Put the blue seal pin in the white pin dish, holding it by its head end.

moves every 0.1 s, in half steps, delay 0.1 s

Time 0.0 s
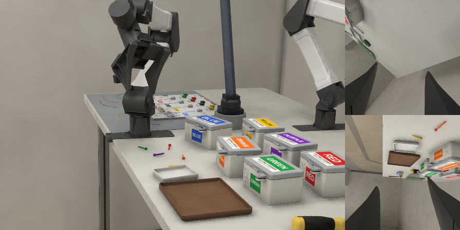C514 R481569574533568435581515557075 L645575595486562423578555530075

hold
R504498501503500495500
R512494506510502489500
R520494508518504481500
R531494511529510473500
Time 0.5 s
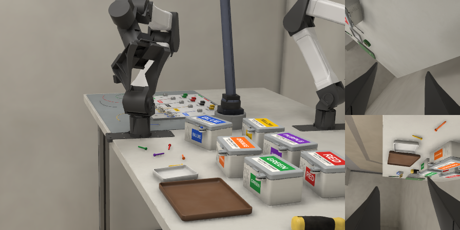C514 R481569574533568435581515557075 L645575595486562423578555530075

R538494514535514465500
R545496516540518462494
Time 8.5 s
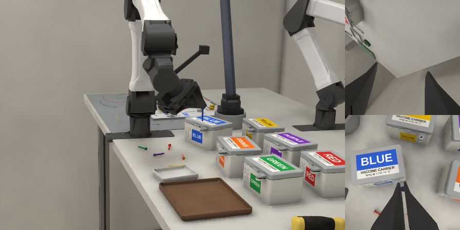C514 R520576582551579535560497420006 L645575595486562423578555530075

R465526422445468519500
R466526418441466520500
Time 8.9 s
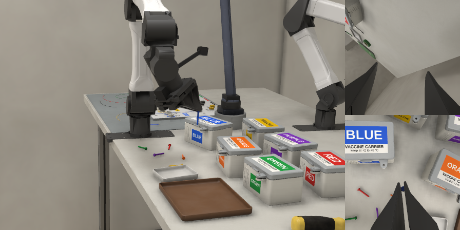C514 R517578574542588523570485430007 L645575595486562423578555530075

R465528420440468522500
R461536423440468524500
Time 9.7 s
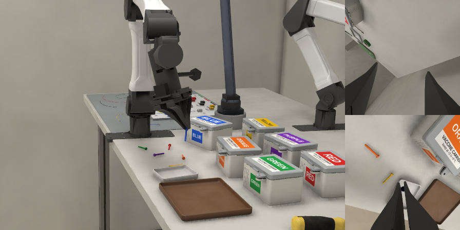C514 R509587556522597487587474458007 L645575595486562423578555530075

R470536406434480532500
R472538406436482534500
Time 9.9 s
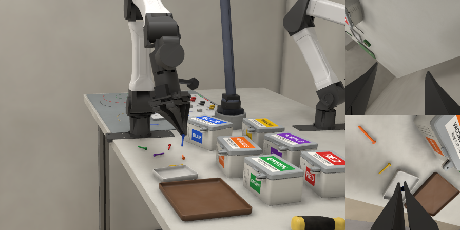C514 R507589553519596479589474463007 L645575595486562423578555530075

R474542416445486529500
R477542427458490524500
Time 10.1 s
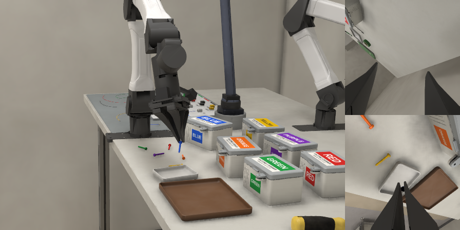C514 R505593547512593466593477472007 L645575595486562423578555530075

R480530439469494516500
R483522453479498509500
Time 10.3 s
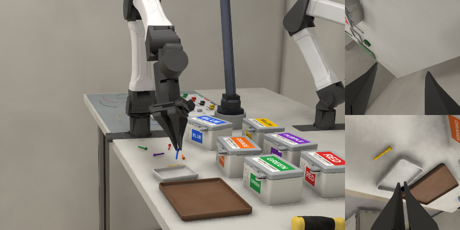C514 R504596544509591459595480475007 L645575595486562423578555530075

hold
hold
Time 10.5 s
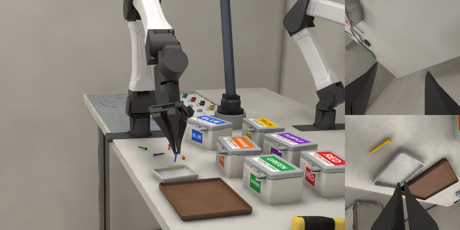C514 R502598539506587452596481478007 L645575595486562423578555530075

hold
hold
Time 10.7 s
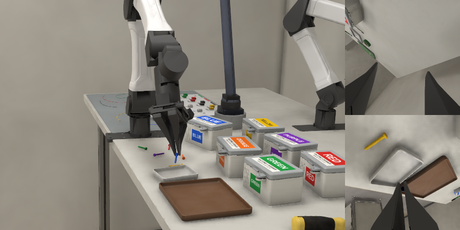C514 R502598538507586450596480478007 L645575595486562423578555530075

R487522499
R487530499500500502500
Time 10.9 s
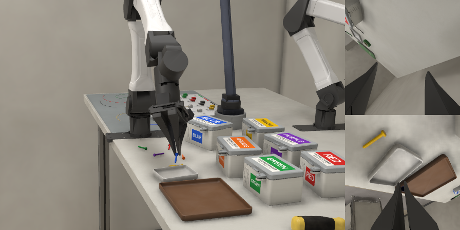C514 R502598537507586449596480479007 L645575595486562423578555530075

R486544501499500502500
R486556501498500500500
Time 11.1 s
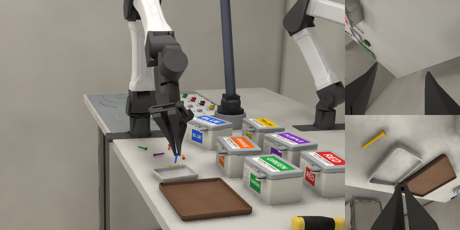C514 R502598537507586449596480479007 L645575595486562423578555530075

R490558500496498501500
R493554497
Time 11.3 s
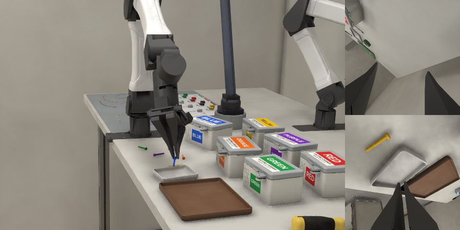C514 R502600537506586449595480478007 L645575595486562423578555530075

R496542491
R497530488
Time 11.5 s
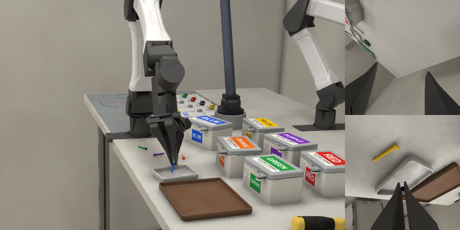C514 R501605539506586450596480478007 L645575595486562423578555530075

hold
R498514492
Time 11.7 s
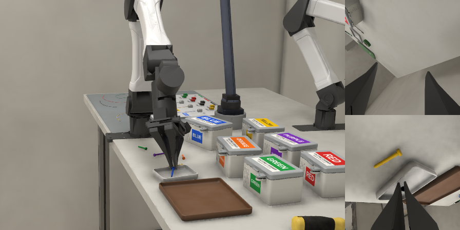C514 R501607538506586449596480478007 L645575595486562423578555530075

hold
hold
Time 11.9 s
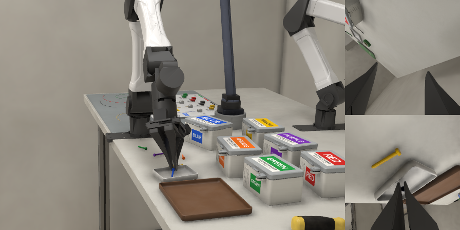C514 R501607537507585447595479479007 L645575595486562423578555530075

hold
hold
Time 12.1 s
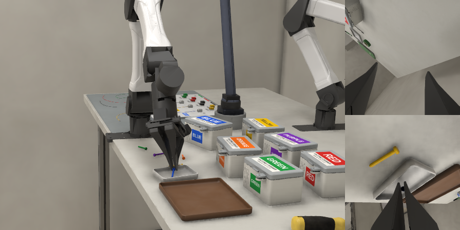C514 R501607537507584447595479479007 L645575595486562423578555530075

R497514503502498501506
R497508503500498502500
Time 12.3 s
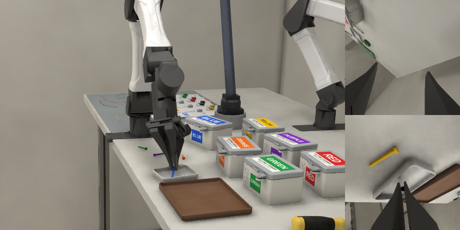C514 R501607537507584447595479479007 L645575595486562423578555530075

R500484498498498500500
R501456498496500501509
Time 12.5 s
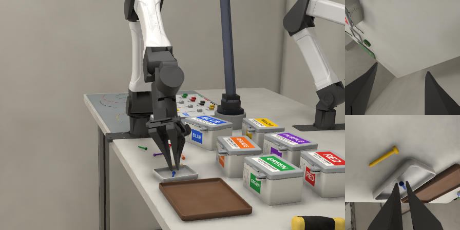C514 R501607537507584447595479479013 L645575595486562423578555530075

R501424504
R499392515494504499508
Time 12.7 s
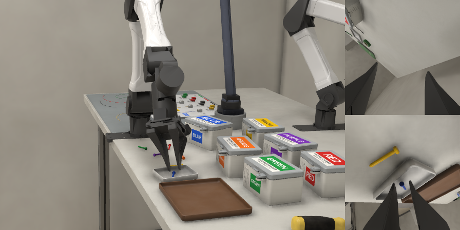C514 R501607537507585447596479479022 L645575595486562423578555530075

R497368521
R492370537494504499507
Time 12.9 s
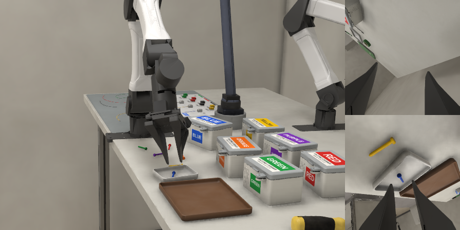C514 R501600537507584446595478479030 L645575595486562423578555530075

R489394550
R488426554507504503509
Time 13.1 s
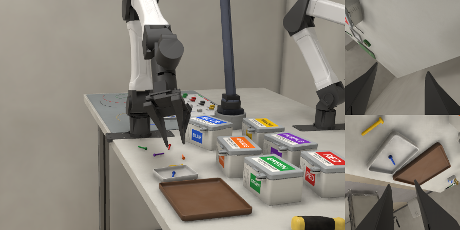C514 R501589538508581441595476480037 L645575595486562423578555530075

R489456548511504504500
R490476537
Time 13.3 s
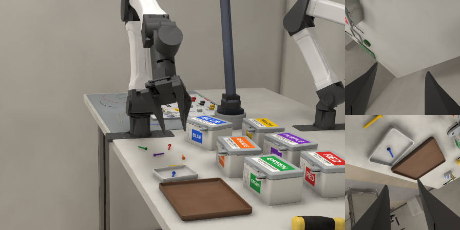C514 R501585540508580441595476480046 L645575595486562423578555530075

hold
hold
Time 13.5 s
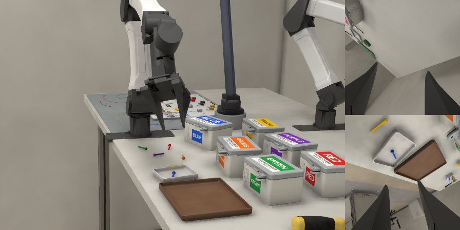C514 R500583543507583444595478479046 L645575595486562423578555530075

hold
hold
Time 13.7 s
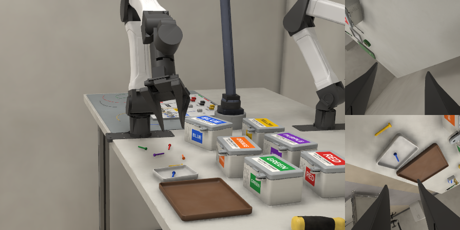C514 R500584545507584446595479479046 L645575595486562423578555530075

hold
hold
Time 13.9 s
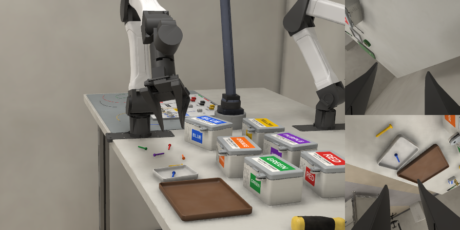C514 R500584545507584447595479479046 L645575595486562423578555530075

hold
hold
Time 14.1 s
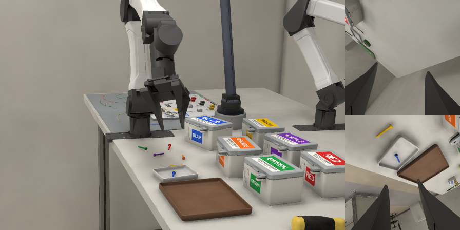C514 R500584545507584447595479479046 L645575595486562423578555530075

hold
hold
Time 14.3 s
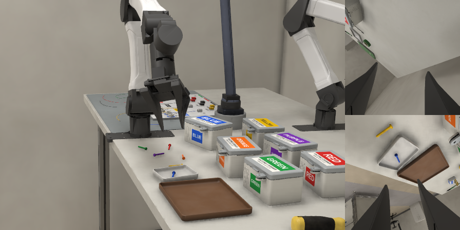C514 R500584545507584447595479479046 L645575595486562423578555530075

hold
hold
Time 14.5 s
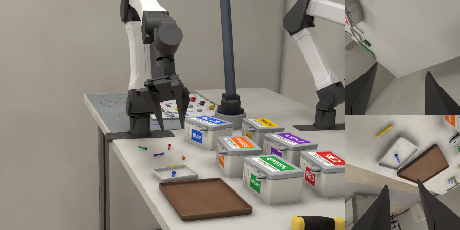C514 R500584545507584447595479479046 L645575595486562423578555530075

done
